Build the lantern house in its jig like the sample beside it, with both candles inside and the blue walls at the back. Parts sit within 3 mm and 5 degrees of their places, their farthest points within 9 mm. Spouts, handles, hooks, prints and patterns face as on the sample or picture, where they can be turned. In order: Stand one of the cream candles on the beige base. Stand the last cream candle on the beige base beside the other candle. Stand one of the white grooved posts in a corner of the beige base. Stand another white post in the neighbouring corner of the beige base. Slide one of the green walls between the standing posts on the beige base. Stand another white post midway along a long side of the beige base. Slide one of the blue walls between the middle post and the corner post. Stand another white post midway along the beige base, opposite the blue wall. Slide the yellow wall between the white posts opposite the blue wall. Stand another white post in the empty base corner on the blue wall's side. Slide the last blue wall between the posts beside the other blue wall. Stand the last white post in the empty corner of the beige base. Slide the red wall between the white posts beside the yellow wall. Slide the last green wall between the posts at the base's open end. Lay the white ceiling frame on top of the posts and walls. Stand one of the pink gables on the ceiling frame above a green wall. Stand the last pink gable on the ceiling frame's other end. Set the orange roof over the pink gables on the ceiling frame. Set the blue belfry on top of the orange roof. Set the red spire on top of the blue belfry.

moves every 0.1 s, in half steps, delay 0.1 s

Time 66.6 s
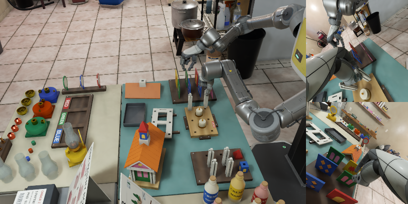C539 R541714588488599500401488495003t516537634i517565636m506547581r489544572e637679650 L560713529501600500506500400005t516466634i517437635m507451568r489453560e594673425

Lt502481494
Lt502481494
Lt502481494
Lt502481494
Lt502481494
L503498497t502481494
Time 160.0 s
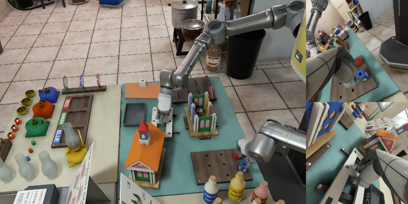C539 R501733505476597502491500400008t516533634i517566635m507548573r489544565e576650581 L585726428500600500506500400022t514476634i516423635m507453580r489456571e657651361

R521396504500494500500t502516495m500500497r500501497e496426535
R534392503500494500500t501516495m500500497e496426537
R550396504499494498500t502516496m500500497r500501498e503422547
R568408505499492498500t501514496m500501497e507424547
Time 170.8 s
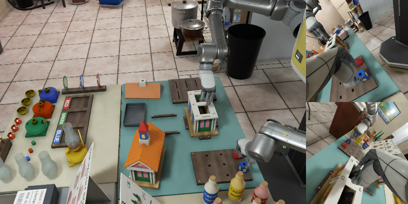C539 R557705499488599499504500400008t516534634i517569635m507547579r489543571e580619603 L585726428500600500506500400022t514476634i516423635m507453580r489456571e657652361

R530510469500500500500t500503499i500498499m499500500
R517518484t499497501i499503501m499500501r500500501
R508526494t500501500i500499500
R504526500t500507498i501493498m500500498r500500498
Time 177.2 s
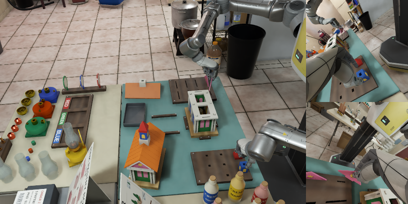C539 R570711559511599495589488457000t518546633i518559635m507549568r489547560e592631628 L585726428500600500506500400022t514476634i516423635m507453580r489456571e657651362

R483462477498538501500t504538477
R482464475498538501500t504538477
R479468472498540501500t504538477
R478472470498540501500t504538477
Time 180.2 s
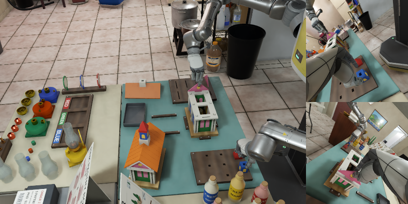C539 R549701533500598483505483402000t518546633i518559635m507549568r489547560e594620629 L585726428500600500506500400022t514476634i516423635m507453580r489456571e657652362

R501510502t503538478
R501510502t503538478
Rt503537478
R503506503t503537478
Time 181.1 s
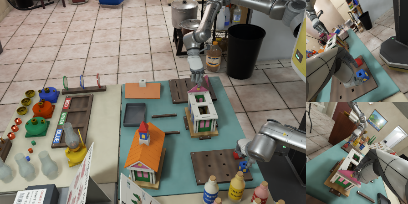C539 R549703533500598482505482402000t518545633i518559635m507549568r489547560e593622629 L585726428500600500506500400022t514476634i516423635m507453580r489456571e657652362

hold
R503502501i500501500
R503498501t500500499
R503496501t500498500i500501500
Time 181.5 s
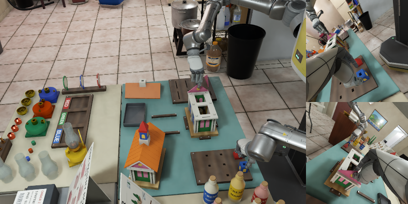C539 R549703533500598483505483402000t517544633i517561635m507549568r489547560e593621629 L585726428500600500506500400022t514476634i516423635m507453580r489456571e657652362

R503486503t498492500i499506499m500500502r500499503
R503474503t498489501i499509500m500501504r500499505
R503466501500498500500t499492501i499506500m500499507r500499506e502484499
R503466501500496500500i499501501m500499504r500499506e502486499
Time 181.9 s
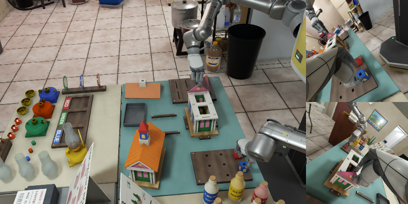C539 R549699533500598483505483402009t516534634i517569635m507549572r489546565e594619630 L585726428500600500506500400022t514476634i516423635m507453580r489456571e657652361

R506472513500488500500m500497505r500499505e501502502
R509482525500480500500t500502500i500499500m499499506r500498505e503514507
R515494539500472500500t500503500i500497499e505522511
R520506550502466499500t500504499i501494498r500499501e505528511
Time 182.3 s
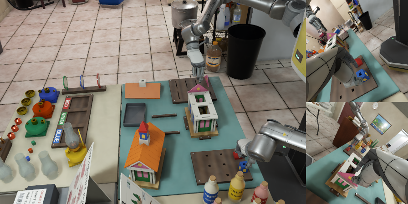C539 R551695537502599483518483403006t516535634i517568635m507546579r489544571e596620632 L585726428500600500506500400022t514476634i516423635m507453580r489456571e657651362

R522514556502462499500t500500501i500499500m500501501e504530509
R521520554502462499500t500502500i500498500e499528503
R521522552502462499500t501511497i502491497m500500498r500500498e497522499
R521524552502460499500t500501500i500501500m500500501r499500500
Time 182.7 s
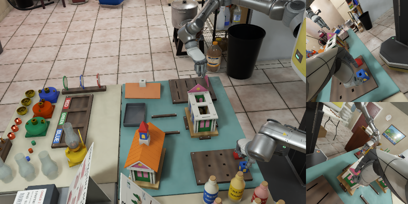C539 R555698548506599485544484411000t517539634i517562634m507547580r489543571e597625634 L585726428500600500506500400022t514476634i516423635m507453580r489456571e657652361

R521524552502460499500t499497501i499503501m500500501r500500501
R521526552502462499500m500500501
R521526552503462501500
R521526552503462501500t500499500
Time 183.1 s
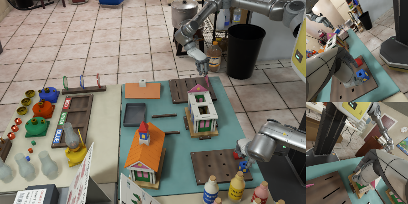C539 R560704561510599488569485429003t516536635i517565635m507547580r489543572e597629634 L585726428500600500506500400022t514476634i516423635m507453580r489456571e657652361

R522526551503460501500e490512491
R520526550503462501500e492506491
R520526550503462501500e493512494
R522526551504462500500e496514495
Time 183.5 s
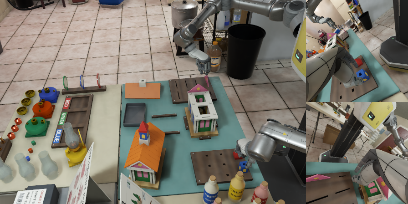C539 R564710571512599492586486451004t516536634i517565635m507547580r489543572e597631634 L585726428500600500506500400022t514476634i516423635m507453580r489456571e657652362

R522526551503460501500
R520526550503460501500
R520528550503462501500
R522530549503462501500
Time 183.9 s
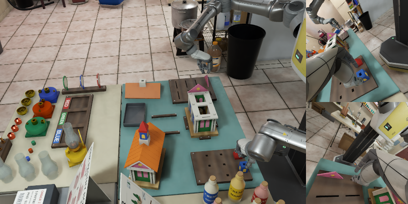C539 R568715581513599496596487474004t516536634i517565635m507547580r489543572e597634635 L585726428500600500506500400022t514476634i516423635m507453580r489456571e657652361

R521530548503462501500
R519528544501464502500
R516526537501468502500e499510498
R512526527503476501500t500502500e495510493
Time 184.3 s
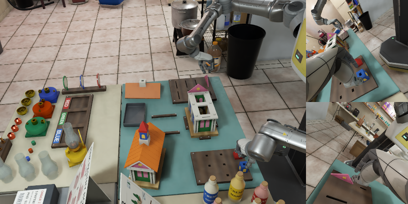C539 R572722591513599500599487501004t516536634i517565635m507547580r489543572e599636636 L585726428500600500506500400022t514476634i516423635m507453580r489456571e657651362

R506528513503486501500t501505500i501496500e495510493
R503532503t501505500
R502532499t501505500i501496500
R503528501t501505500i500496500
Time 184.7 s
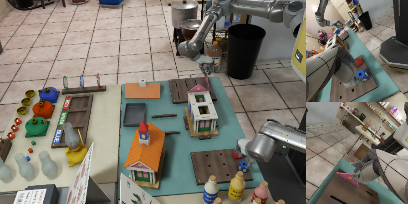C539 R572728592513599501599487505000t517541634i518561635m507547580r489543572e598640635 L585726428500600500506500400022t514476634i516423635m507453580r489456571e657652362

R503518503t501504500i500496500
Rt500505498i500495498
Rt502521491i504478490m500500497r500500497
Rt505536480i508465479
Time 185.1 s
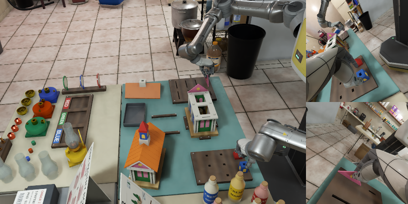C539 R572730592512599501599488505000t517544634i518559635m507547580r489543571e598641635 L585726428500600500506500400022t514476634i516423635m507453580r489456571e657652362

Rt506541475i509460474m500500496r500500497
Rt505540476m500500497r500500497
R502498499t505539476m500500497r500500497
Rt505539476i509460473m500500497r500500497
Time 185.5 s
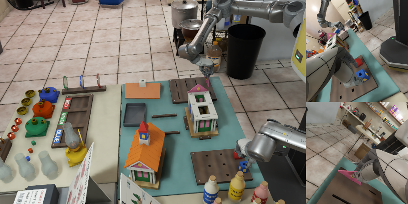C539 R572730592512599501599488505000t518546633i518559635m507547575r489543567e598641635 L585726428500600500506500400022t514476634i516423635m507453580r489456571e657652362

Rt505539476m500500497r500500497
Rt505538477m500500497r500501497
Rt505538477m500500497r500501497
Rt505538477m500500497
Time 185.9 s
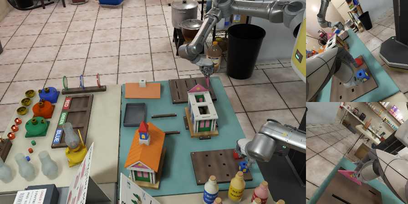C539 R572730592512599501599488505000t518546633i518559635m507547571r489544562e598641635 L585726428500600500506500400022t514476634i516423635m507453580r489456571e657652362

R500492500t505538477m500500497r500501498
R500482500t505538477m500501497
R502462499500506500500t504538477r499501499
R502436495500518500500t504538477r499502499
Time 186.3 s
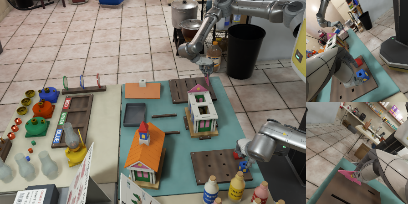C539 R572727591512599501599488503000t518546633i518559635m507548568r489545561e598639635 L585726428500600500506500400022t514476634i516423635m507453580r489456571e657652362

R501414487500528500500t504538477e512452517
R497402473499534498500t504538477i509459473e508446509 Le496504502
R493404455499536498500t504538477e503452501
R490412437499538498500t504538477e498464495
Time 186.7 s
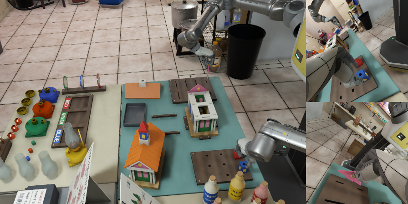C539 R571708586512599498597488481000t518546633i518559635m507549568r488547560e600628638 L585726428500600500506500400022t514476634i516423635m507453580r489456571e657652362

R488422422497538499500t504538477e489468485
R487436412497538499500t504538477e481478478
R485448402499538498500t504538477e476486471
R483460396499538498500t504538477e471490465
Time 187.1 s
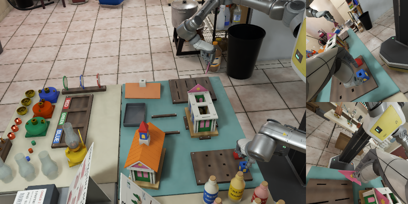C539 R567693565511599495587487452000t518546633i518559635m507549568r488547560e598623634 L585726428500600500506500400022t514476634i516423635m507453580r489456571e657652362

R482472394497540499500t504538477e471492463
R483480392496540502500t504538477e473492464
R483486392496538502500t504538477
R484490389498538501500t504538477
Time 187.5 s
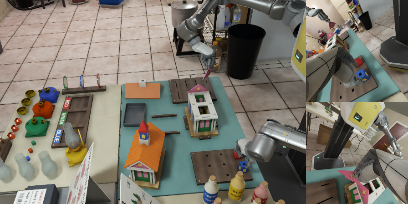C539 R563689542510599491570487430000t518546633i518559635m507549568r488547560e592621627 L585726428500600500506500400022t514476634i516423635m507453580r489456571e657652362

R484494389497538499500t504538477e471498454
R482496390496538502500t504538477e472492451
R482496390496540502500t504538477e473490448
R484496389496538502500t503538477e473488444
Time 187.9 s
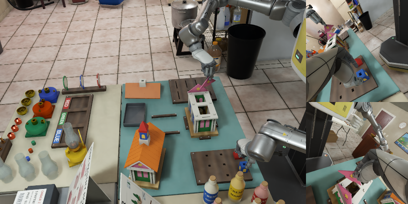C539 R559688518507599489548486413000t518546633i518559635m507549568r488547560e586619616 L585726428500600500506500400022t514476634i516423635m507453580r489456571e657652361

R484500389496538502500t503538477i509459472
R482504390497538503500t503538477
R483512392499538503500t503538477e474478422
R485520395499538503500t503538477e479464411
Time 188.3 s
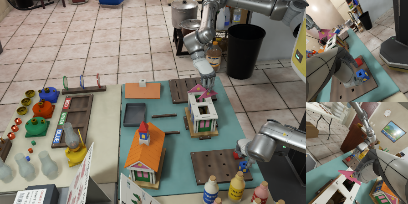C539 R554689495504599487524487404000t518546633i518559635m507549568r488547560e580614602 L585726428500600500506500400022t514476634i516423635m507453580r489456571e657652362

R487528412496536502500t503538477e483464411
R492538438497528503500t503538477e489472426
R496540465497520503500t503538478
R499534487t503538478
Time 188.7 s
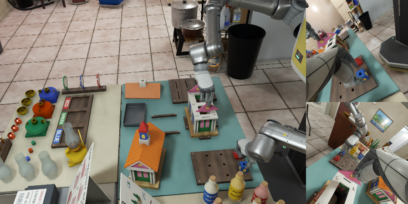C539 R552696483502599486507486401000t518546633i518559635m507549568r488547560e577608587 L585726427500600500506500400022t514476634i516423635m507453580r489456571e657652362

R502522499t503538478
R502510504t503538478
Rt503538478
Rt503538478
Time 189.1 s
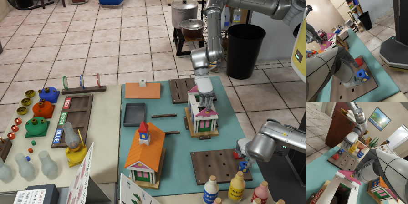C539 R552699483501599485506485401000t518546633i518559635m507549568r488547560e577609585 L585726428500600500506500400022t514476634i516423635m507453580r489456571e657652362

Rt503538478
R503500503t503538478
R502502504496500500500t503538478
R501502506t503538478
R500504509494498501500t503538478
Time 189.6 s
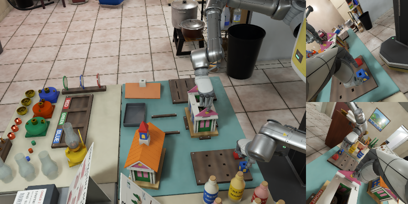C539 R552700483501599484506484402000t518546633i518559635m507549568r488547560e577610587 L585726428500600500506500400022t514476634i516423635m507453580r489456571e657652362

R502504505t503538478
R502506504t503538478
R503508501499500498500t503537478
R503510501t503537478
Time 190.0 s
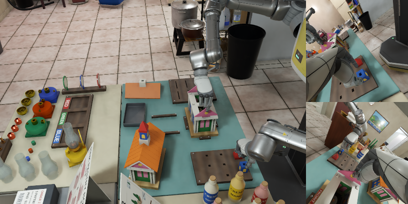C539 R552701484501598481506481402000t518546633i518559635m507549568r488547560e577614589 L585726428500600500506500400022t514476634i516423635m507453580r489456571e657651362

R503512501t502537478i509458472
R503514501t502537478
R503516503t502537479
Rt502537479
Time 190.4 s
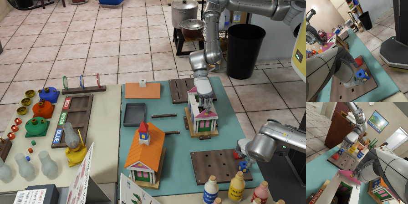C539 R552702484501598481506481402000t518547633i518559635m507549568r488547560e576615589 L585726428500600500506500400022t514476634i516423635m507453580r489456571e657652362

Rt502536479i509458471
Rt502536479
Rt502536479
R503506503t501521490i505474487
R503502503t500502499i500497499
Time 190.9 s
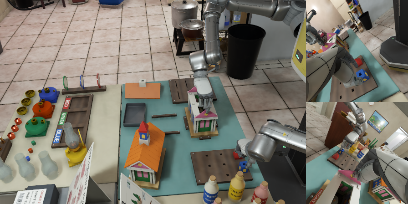C539 R552703484501598481506481402000t518546633i518559635m507549568r488547560e576616589 L585726428500600500506500400022t514476634i516423635m507453580r489456571e657652362

Rt500499500i500501500
hold
R503500501i500501500
R503498501t500499500
